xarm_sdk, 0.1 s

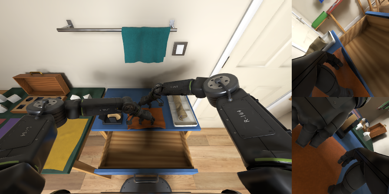R 561 7 829, 10 1 -100, -7 100 0, 54, tips 12 6 104, 20 73 105, 5 73 105, -8 34 55, -18 33 50. L 441 -3 826, 0 0 -100, -7 100 0, 55, tips 13 -5 104, 20 -73 105, 5 -73 105, -8 -34 55, -18 -33 50. Base. Head 0 46. Camera 135 0 1386, 69 0 -72, 0 -100 0
right.set_servo_cartesian([560.7, 7.2, 829.0, 179.8, 5.7, -176.0])
right.set_gripper_position(572)
right.move_thumb(12.2, 5.9, 104.4)
right.move_index(20.0, 72.6, 105.4)
right.move_middle(5.2, 72.8, 105.0)
right.move_ring(-8.3, 33.8, 55.4)
right.move_little(-17.7, 33.0, 50.1)
left.set_servo_cartesian([441.3, -2.7, 826.4, 179.8, -0.1, -176.1])
left.set_gripper_position(584)
left.move_thumb(12.6, -5.1, 104.1)
left.move_index(20.0, -72.8, 105.2)
left.move_middle(5.4, -73.4, 105.3)
left.move_ring(-8.0, -33.5, 55.2)
left.move_little(-17.6, -32.7, 49.6)
base.move(0.0, 0.0, 0.0)
head.move(0.0, 46.0)

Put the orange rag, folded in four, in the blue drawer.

right.set_servo_cartesian([560.9, 7.5, 818.2, 179.8, 5.8, -176.0])
right.set_gripper_position(575)
right.move_thumb(12.2, 5.7, 104.4)
right.move_index(19.9, 73.6, 105.3)
right.move_middle(5.2, 73.0, 105.0)
right.move_ring(-8.4, 33.7, 55.4)
right.move_little(-17.2, 32.9, 49.8)
left.set_servo_cartesian([441.4, -2.4, 815.7, 179.7, 0.0, -176.1])
left.set_gripper_position(579)
left.move_thumb(12.6, -6.0, 104.1)
left.move_index(19.9, -72.8, 105.1)
left.move_middle(5.3, -73.5, 105.4)
left.move_ring(-8.0, -33.5, 55.3)
left.move_little(-17.0, -32.6, 48.8)
base.move(-0.1, 0.1, 0.0)
